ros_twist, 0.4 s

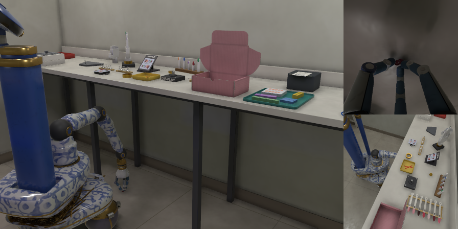R 498 -130 25, -1 -2 -100, 8 -100 2, 10, tips 0 -23 148, 7 4 147, -7 3 147. Base. Camera -1297 -922 1153, 92 24 -30, 24 -97 -1

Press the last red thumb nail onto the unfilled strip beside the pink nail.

twist: {linear: {x: 0.007, y: -0.002, z: 0.000}, angular: {x: 0.02, y: 0.00, z: 0.63}}
gripper: {position: 0.010}
thumb: {thumb_x: 0.000, thumb_y: -0.004, thumb_z: 0.000}
index: {index_x: 0.000, index_y: 0.000, index_z: 0.000}
middle: {middle_x: 0.000, middle_y: 0.000, middle_z: 0.000}
cmd_vel: {linear: {x: 0.000, y: 0.000}, angular: {z: 0.000}}
